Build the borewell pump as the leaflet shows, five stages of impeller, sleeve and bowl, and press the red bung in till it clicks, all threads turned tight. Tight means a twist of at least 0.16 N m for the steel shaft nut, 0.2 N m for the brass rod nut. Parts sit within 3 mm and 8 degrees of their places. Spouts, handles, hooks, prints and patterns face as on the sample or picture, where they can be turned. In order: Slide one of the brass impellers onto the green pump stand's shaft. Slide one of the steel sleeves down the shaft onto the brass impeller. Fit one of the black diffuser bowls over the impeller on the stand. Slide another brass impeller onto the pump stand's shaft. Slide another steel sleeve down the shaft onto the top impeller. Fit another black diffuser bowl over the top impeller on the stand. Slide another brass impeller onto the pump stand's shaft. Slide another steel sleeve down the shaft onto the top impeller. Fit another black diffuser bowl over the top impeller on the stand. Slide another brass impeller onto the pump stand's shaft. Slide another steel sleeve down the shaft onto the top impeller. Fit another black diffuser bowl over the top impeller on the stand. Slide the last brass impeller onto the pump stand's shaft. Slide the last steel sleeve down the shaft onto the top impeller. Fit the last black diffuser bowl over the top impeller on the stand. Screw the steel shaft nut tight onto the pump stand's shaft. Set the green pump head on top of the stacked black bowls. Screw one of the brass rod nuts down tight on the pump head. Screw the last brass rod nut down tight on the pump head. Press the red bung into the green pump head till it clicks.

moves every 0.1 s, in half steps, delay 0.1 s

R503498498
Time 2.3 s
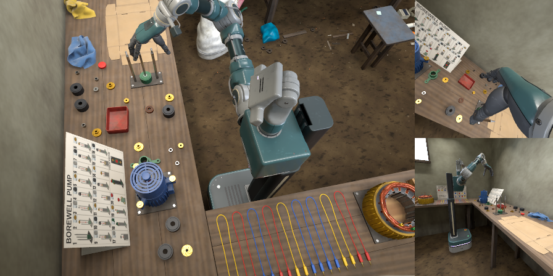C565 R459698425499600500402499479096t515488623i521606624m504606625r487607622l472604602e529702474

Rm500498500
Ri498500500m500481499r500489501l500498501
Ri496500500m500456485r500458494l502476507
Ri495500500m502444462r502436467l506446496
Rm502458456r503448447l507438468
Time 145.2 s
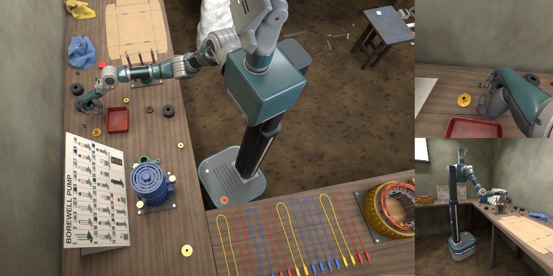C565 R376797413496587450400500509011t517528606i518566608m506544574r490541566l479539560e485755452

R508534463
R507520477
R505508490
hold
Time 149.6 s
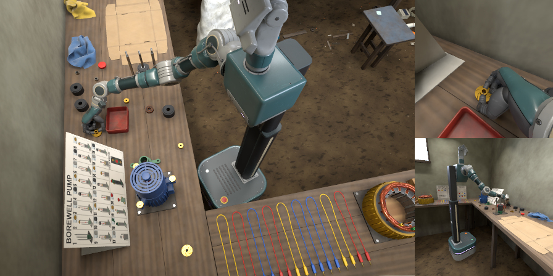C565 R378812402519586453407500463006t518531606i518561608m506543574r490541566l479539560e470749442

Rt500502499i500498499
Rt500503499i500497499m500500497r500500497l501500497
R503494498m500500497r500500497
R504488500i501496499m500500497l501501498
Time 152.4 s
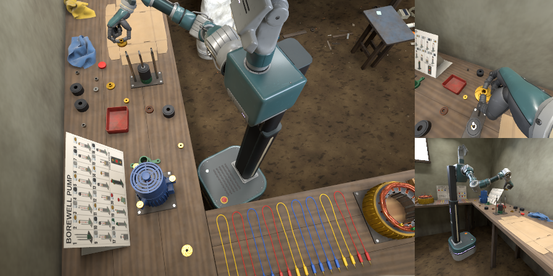C565 R419742482512587451403499476004t518533606i519559609m506545563r490543556l478542551e508734491

R554538554500506500500
R544538539501504497500
R531532521501504497500
R520522509
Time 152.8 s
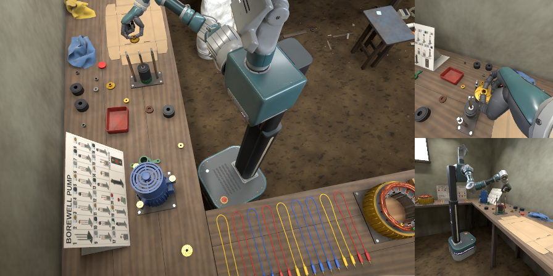C565 R428750491511586451402500479004t518533606i519559609m506545563r490543556l478542551e516737489

R508512502
hold
hold
hold
hold
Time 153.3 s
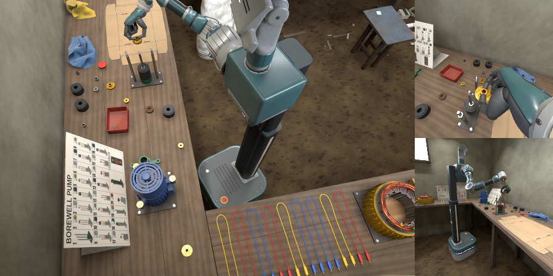C565 R429751492511587451402500480004t518533606i519559609m506545563r490543556l478542551e517738489

hold
hold
R501500497
R500500496
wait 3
R502500492
R503502482
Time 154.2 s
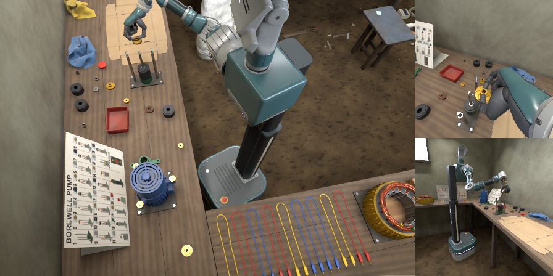C565 R429752492511587451402500480004t518533606i519559609m506545563r490543556l478542551e517738489

R505504466501498502500t502507497i500491494
R509506457501496502500
R509508457500496500500
R507512465
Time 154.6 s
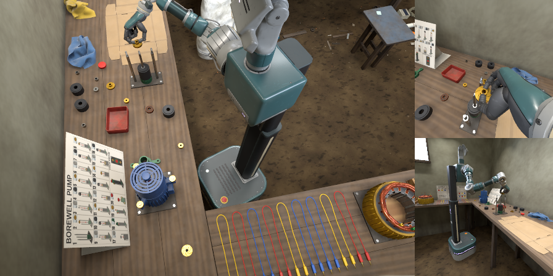C565 R430753485511587452402500478004t519533606i518559608m506545563r490543556l478542551e519741486

R504516479
R503518489
R501520495
R501522497
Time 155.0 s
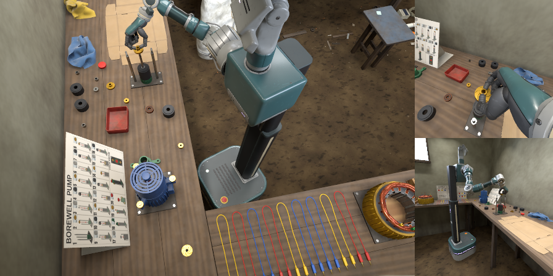C565 R430756481511587452403500477004t519532607i518559608m506545563r490543556l478542551e520743485

R502524499
R502526499
R502534499
R502544499
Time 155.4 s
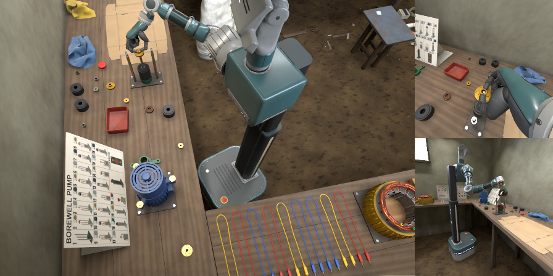C565 R430762481511587451403500477004t519532607i518559608m506545563r490543556l478542551e521745483

R502556499
R501564497
R501564497
R501558497
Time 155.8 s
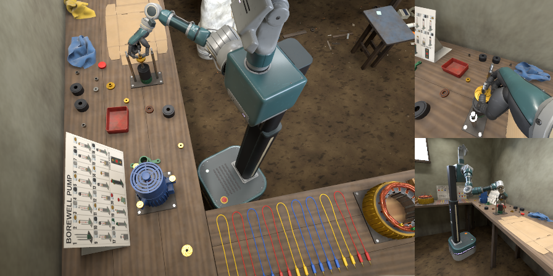C565 R430774482512587451403500477004t519532607i518559607m506545563r490543556l478542551e522748480

R501548497
R501534497
R501524497
R501518497
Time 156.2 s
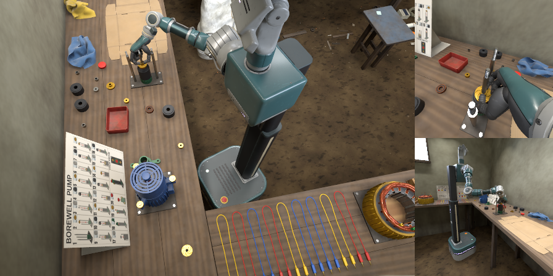C565 R430783482511587451403500477004t519532607i518559607m506545563r490543556l478542551e522750478

R501512497500500500500
R501506497
R501504497
hold
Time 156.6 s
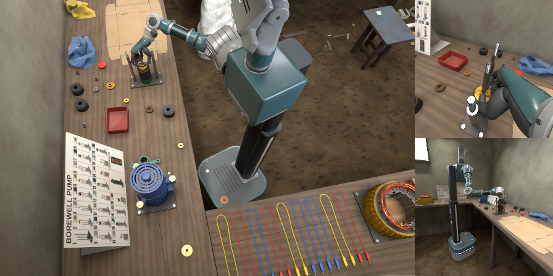C565 R430785482511587451403500477004t519532607i518559607m506545563r490543556l478542551e522750478

hold
Rt500504498i501496498
Rt499500500i500499500
Rt500499500i500501500
Rt500498500i500502500
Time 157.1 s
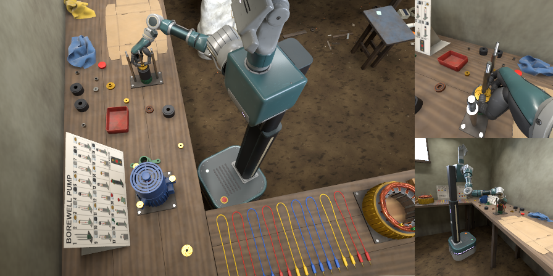C565 R430785482511587451403500477005t519532607i518560607m506545563r490543556l478542551e522750478

Rt500497500i499503500
Rt500496500i499503500
Ri499504500
Rt500497501
hold
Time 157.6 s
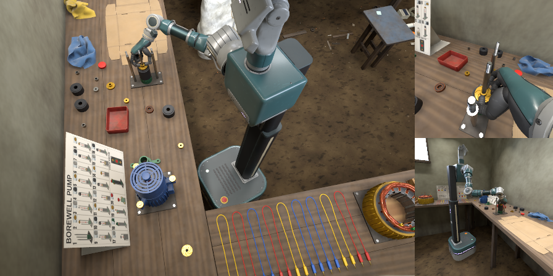C565 R430785481511587451403500477011t519528606i518563607m506545563r490543556l478542551e522750478

hold
R502498499i500502501
hold
R502496499
R499494503t498501500m500499511r500498510l500497509
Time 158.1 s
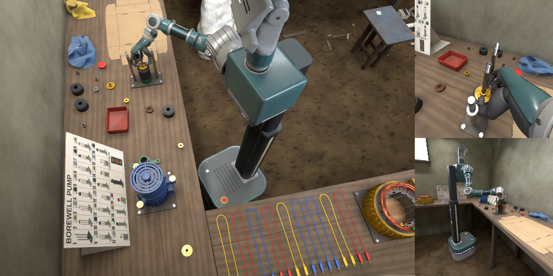C565 R430785482512587451403500477013t519527607i518565607m506545563r490543556l478542551e522750478

R497492511t498503499i500498500m500499510l500498508
R495492519t499506498i501495499m500500506r500499505l500499505
R494490529t500501499i499500500m500500503r500500502l501500502
R493488535i500501500r500500501
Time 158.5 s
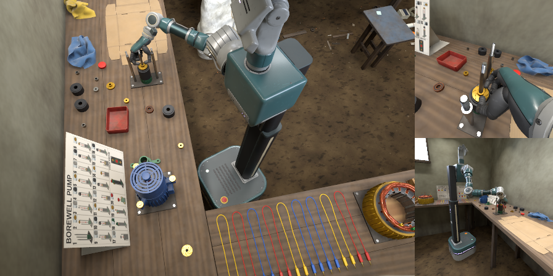C565 R430784485511587451403500477008t518530606i518563607m507544572r490541564l478539558e520748480

R492488537
R492490533t500499501
R494492525
R498494515
